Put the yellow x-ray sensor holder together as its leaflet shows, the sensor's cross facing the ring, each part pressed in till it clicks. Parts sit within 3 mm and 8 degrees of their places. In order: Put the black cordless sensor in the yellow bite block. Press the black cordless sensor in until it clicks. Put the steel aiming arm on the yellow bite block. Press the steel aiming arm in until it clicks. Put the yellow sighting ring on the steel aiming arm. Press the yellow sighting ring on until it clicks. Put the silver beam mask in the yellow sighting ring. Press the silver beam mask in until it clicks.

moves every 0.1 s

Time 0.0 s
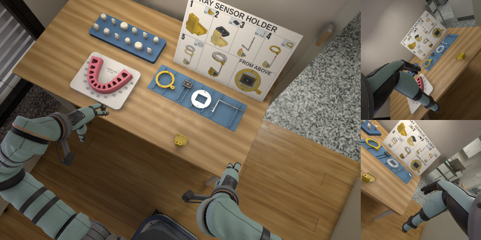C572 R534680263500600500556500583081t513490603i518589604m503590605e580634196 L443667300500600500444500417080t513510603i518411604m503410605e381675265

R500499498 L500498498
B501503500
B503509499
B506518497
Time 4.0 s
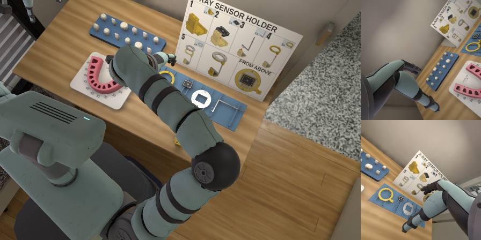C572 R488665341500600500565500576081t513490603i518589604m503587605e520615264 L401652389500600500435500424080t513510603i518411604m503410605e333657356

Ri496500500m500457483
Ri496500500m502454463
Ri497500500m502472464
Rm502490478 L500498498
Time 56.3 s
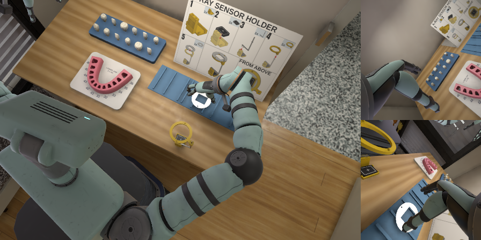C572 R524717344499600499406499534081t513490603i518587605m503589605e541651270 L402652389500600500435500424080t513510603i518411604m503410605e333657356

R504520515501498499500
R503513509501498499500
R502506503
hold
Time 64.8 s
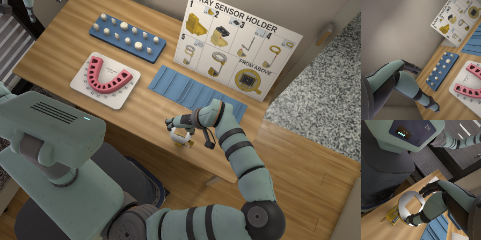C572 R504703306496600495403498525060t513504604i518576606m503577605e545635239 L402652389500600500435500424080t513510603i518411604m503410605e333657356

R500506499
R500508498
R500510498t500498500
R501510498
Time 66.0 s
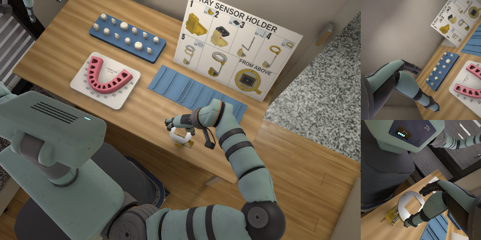C572 R504702306497600495403498525069t513498605i518577605m504581606e545636239 L401652389500600500435500424080t513510603i518411604m503410605e333657356

Rt500499500i500501500
R500497499t500503500i500498500m500499500
R500487499t499500500i500499500m500499500
R500476496t500505500i500498500m500498500
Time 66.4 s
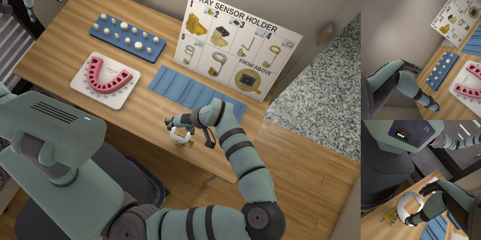C572 R504700306496600495403498525066t513500605i518576605m503581605e545635238 L402652389500600500435500424080t513510603i518411604m503410605e333657356

R500470482t500508501i500496501m500497500e495489480
R499470468t500510501i500494501m500496500
R499476462t500497499i500503500m500499500
R500483463
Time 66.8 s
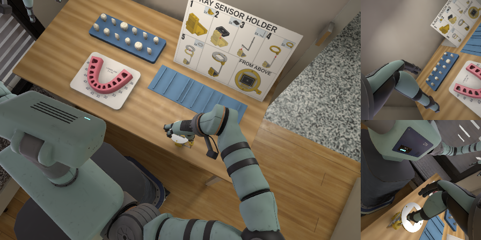C572 R504689297497600495403498525055t513508606i518572606m503578605e543632224 L401652389500600499435500424080t513510603i518411604m503410605e333657357

R500488472
R500492482
R500496491
hold
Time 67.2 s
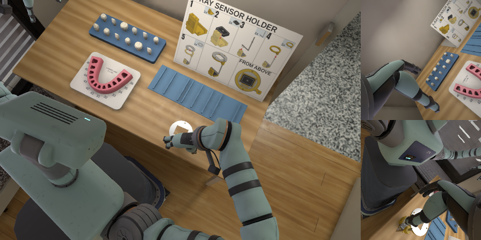C572 R504685287497600495403498525065t513500604i518578606m503579605e542634215 L402652389500600500435500424080t513510603i518411604m503410605e333657357

R499499498
hold
hold
hold
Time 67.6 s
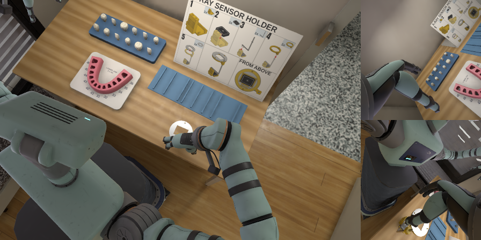C572 R504685287496600495403498525065t513500604i518578606m503579605e542634215 L402652389500600500435500424080t513510603i518411604m503410605e333657357

hold
hold
hold
hold
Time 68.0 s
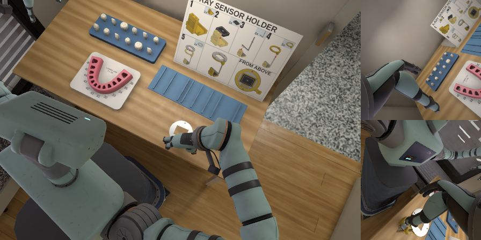C572 R504685287496600495403498525065t513500604i518578606m503579605e542634215 L402652389500600500435500424080t513510603i518411604m503410605e333657357

hold
hold
hold
hold
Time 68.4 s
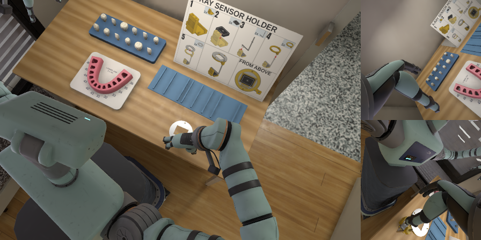C572 R504685287496600495403498525065t513500604i518578606m503579605e542634215 L402652389500600500435500424080t513510603i518411604m503410605e333657357

done
